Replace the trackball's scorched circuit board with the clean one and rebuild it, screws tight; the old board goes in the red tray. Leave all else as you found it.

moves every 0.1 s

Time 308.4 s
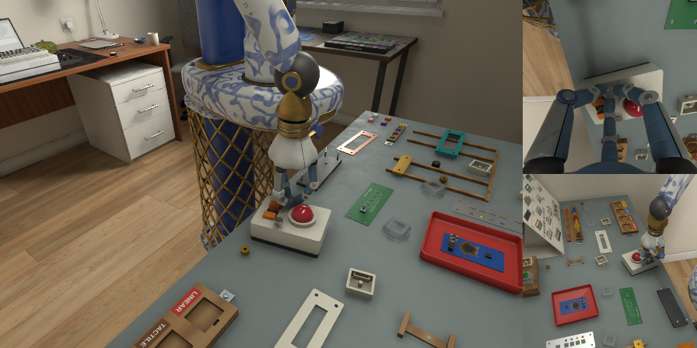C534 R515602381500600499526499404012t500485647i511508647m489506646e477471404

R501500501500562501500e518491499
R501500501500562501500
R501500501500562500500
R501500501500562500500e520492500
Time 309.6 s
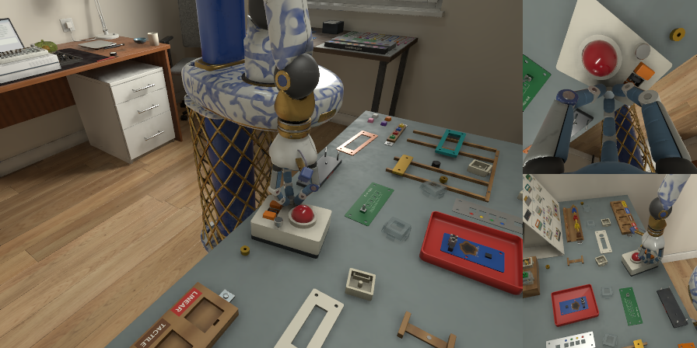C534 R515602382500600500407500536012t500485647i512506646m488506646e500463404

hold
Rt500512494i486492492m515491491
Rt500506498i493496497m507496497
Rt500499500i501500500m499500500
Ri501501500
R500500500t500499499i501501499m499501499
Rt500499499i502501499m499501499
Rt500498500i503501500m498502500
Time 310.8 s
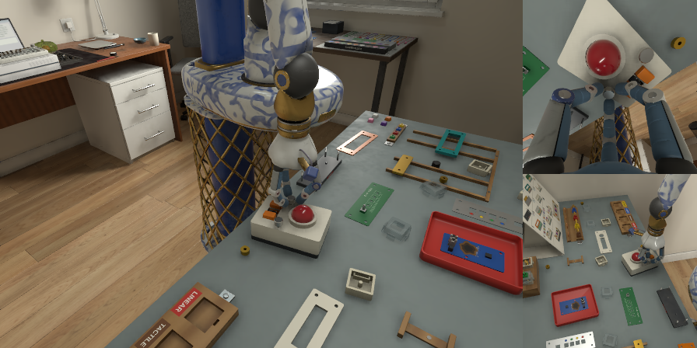C534 R515602381500600500402500518021t500481647i516509646m484508647e500463404

R500496500500443499500m500501500
R500498500500438499500m500501500
R500500500501438499500e476506499
R501500500501438500500e475508498
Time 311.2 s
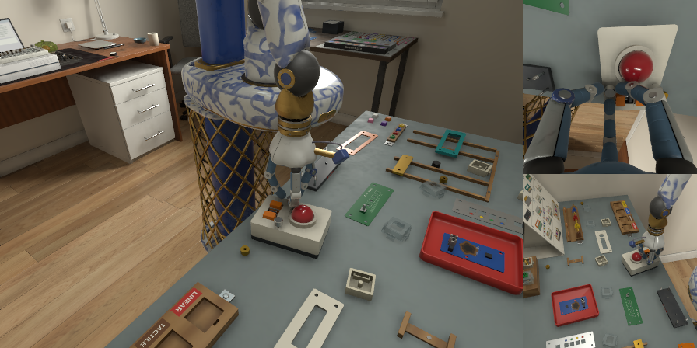C534 R515601382500600500417500444022t500481647i516509646m484509647e493464405

R500500500500438499500
R501501500500438499500e477509499
R501501500500439499500i502500501
R501500500501438499500
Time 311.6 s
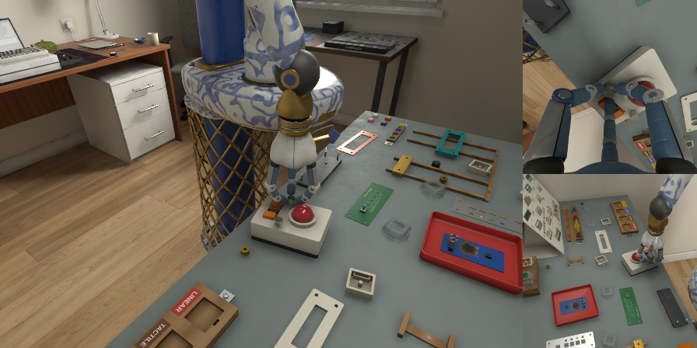C534 R516601381500600500504500400022t500481647i516509646m484509647e483467404

R501499500501438500500e480510499
R500500500500439500500
R500500500500438499500e482510500
R501500500500438499500
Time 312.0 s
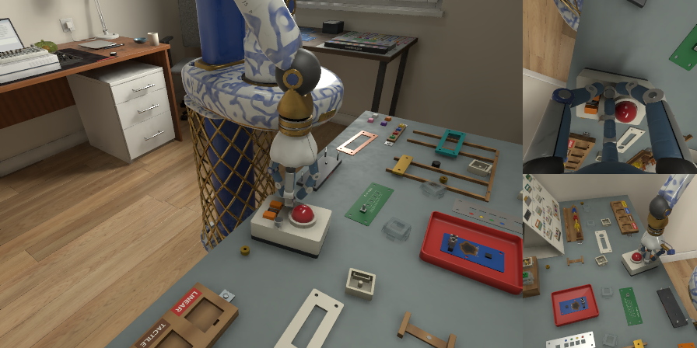C534 R516601381500600500581500441022t500481647i517509647m484509647e476471404

R501500500500439499500e485510500
R501500500500439500500
R501500500501438500500e487510500
R501500500501438500500m499503501
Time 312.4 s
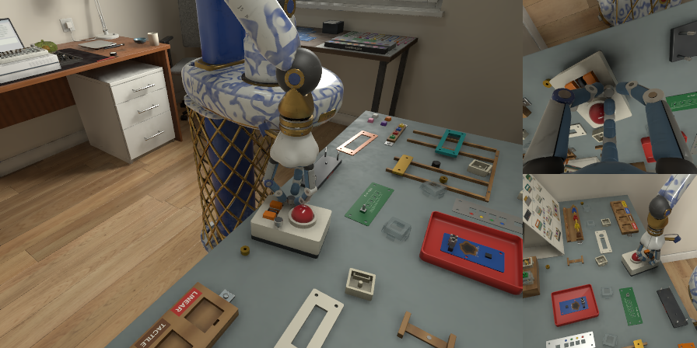C534 R516601381500600500599500515021t500481647i517509647m484508646e470475404

R500501500500438499500e487511500
R500503500500439499500
R500503500500456500500
R501502500500480500500
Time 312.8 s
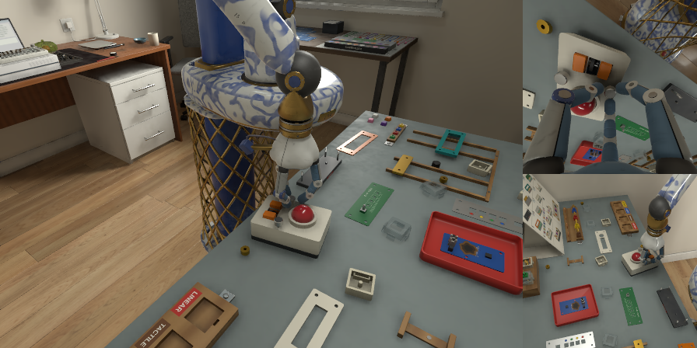C534 R516602381500600500555500584022t500481647i517509647m484510647e466479404

hold
hold
Rt500501500i498500500m501499500
Rt500505500i495498500m505497500
hold
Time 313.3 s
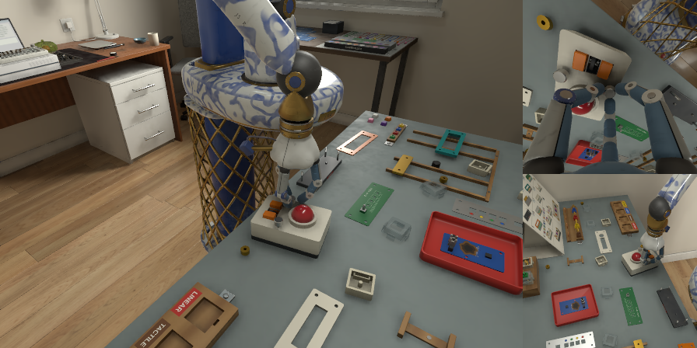C534 R516602381500600500554500584017t500483647i515509647m486508647e466479403

Rt500505500i495497500m505497500
Rt500499499i500499499m505497499
Rt500499499m503498499
R500500500t500506497i492495496m506497496
Rt500512495i486492493m511494493
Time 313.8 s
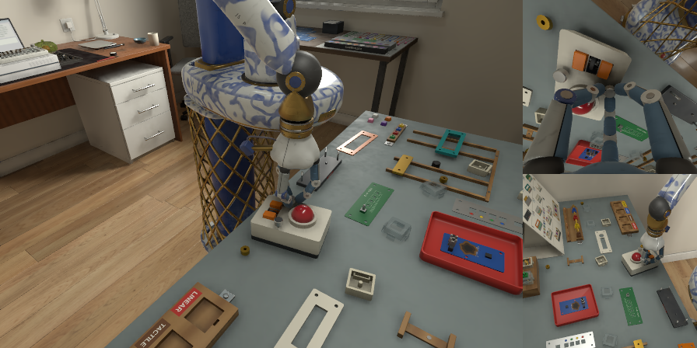C534 R516602381500600500554500584013t500484646i514508647m489506647e466479403

R499499500500501500500i486492493
R500499500500518500500m511493494e500500501
R500499500500542501500t500510496
R500499500500557501500i487491493e508493500
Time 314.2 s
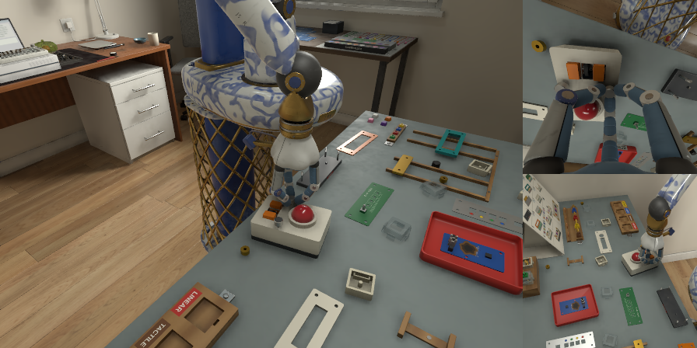C534 R516602381500600500582500557012t500484646i512508647m490506647e467478403

R500499501500561501500t500512495i486490492m513492492
R499499501500561500500t500514494i484490491m515491491e509492500
R500500501500562500500t500515493i484489490m516491490
R500500501500562501500e511492499
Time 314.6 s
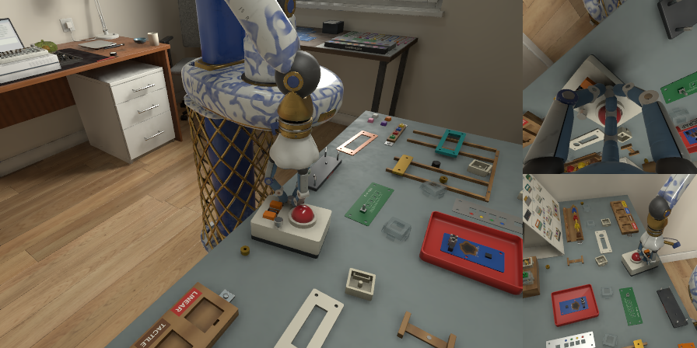C534 R516602381500600499596500472011t500484647i512507647m492507646e472474403

R500500502500562501500m512488490
R500500502501563500500e513493499
R501500502501563500500e513493499
R501500502500562501500
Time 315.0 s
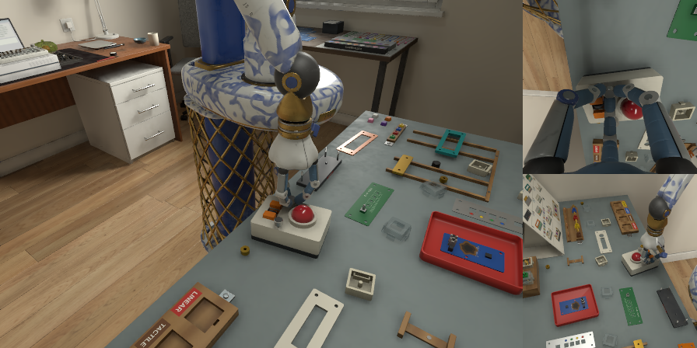C534 R515602381500600500537500407011t500485647i511508647m489506646e477471403

R501500502500562501500e517491500
R501500501500562500500i486487491m516489490
R501500501500562500500
R502500501500562501500e521491500
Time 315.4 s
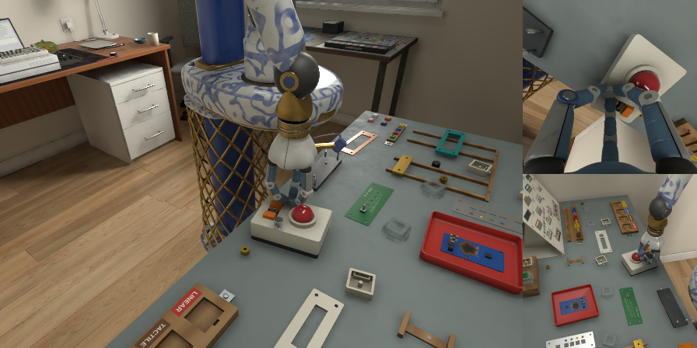C534 R515602381500600500450500413012t500485647i513507647m490508647e485467403

R502500501500562501500
R501501500500562500500i483490489m513487490e521494500
R501501499500562501500
R500500499500562501500
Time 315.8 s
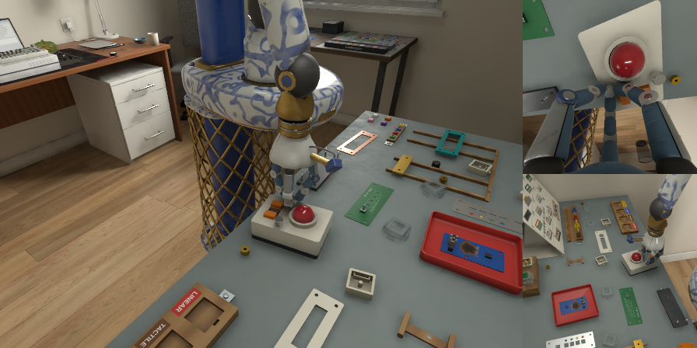C534 R516602382500600500403500474011t500485647i512507647m490506646e495464404

R500500499500561501500
R500500499500544500500
R499500498500520500500i486488491
hold
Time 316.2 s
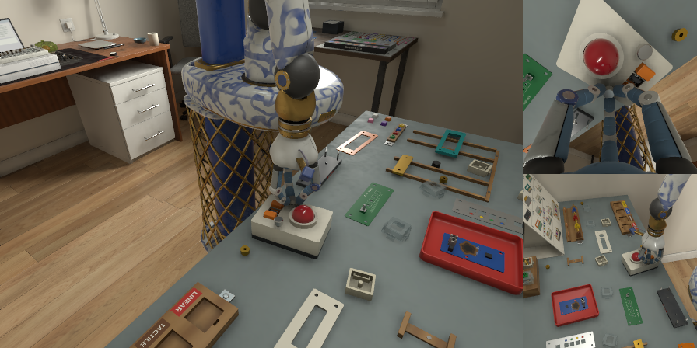C534 R516602382501600500407500536011t500484647i511508647m489505647e501463404

hold
Rt500514493i488489492m514490491
Rt500506498i495495497m506495497
Rt500499500i501500500m499500500
Ri501501500m499501500
